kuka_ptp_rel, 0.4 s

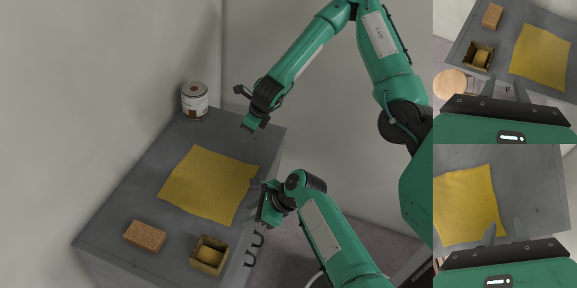R joints 24 118 -48 129 -100 54 -101, 355 -568 1022, 18 -20 -96, -76 -65 0, 40. L joints 97 -10 -102 95 -119 63 -99, 487 -273 1037, 44 -37 -82, -59 -80 5, 40. Torso joints 690. Camera 740 138 1794, -25 -65 -72, -93 36 1

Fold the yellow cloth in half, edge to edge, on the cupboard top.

R: PTP_REL {A1 -2.69, A2 -4.88, A3 1.82, A4 9.29, A5 -9.48, A6 4.22, A7 12.39}
L: PTP_REL {A1 -4.95, A2 -5.74, A3 -5.74, A4 -5.55, A5 -14.96, A6 -7.52, A7 0.88}
